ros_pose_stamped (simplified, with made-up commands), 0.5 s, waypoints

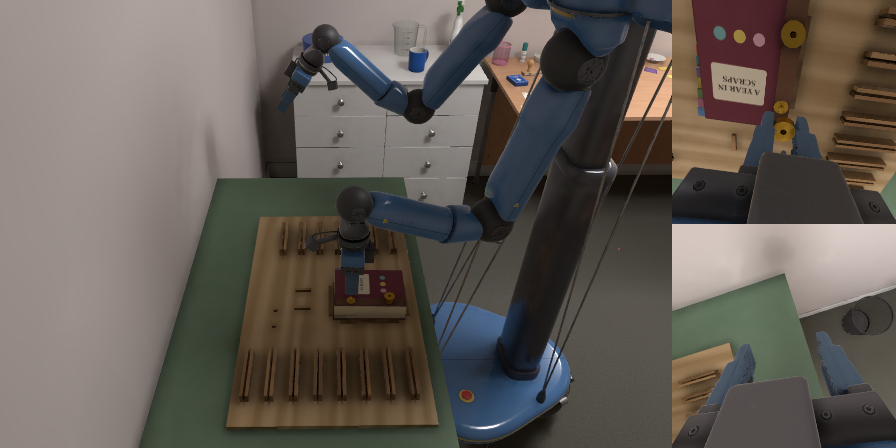R 649 -296 295, 54 -7 -84, -14 -99 0, 70. L 473 285 123, 0 0 -100, 6 100 0, 23. Base. Camera 525 1143 973, -1 -79 -62, -100 2 0
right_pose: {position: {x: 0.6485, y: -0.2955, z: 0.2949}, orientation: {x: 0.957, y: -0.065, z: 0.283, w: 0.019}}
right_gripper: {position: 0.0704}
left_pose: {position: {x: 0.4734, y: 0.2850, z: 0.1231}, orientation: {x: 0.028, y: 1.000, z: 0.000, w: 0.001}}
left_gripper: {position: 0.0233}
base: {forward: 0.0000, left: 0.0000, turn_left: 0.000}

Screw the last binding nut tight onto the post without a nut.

right_pose: {position: {x: 0.6489, y: -0.2958, z: 0.2954}, orientation: {x: 0.957, y: -0.065, z: 0.283, w: 0.019}}
left_pose: {position: {x: 0.4754, y: 0.2810, z: 0.0971}, orientation: {x: 0.028, y: 1.000, z: 0.000, w: 0.001}}
left_gripper: {position: 0.0000}
base: {forward: -0.0002, left: -0.0003, turn_left: 0.000}
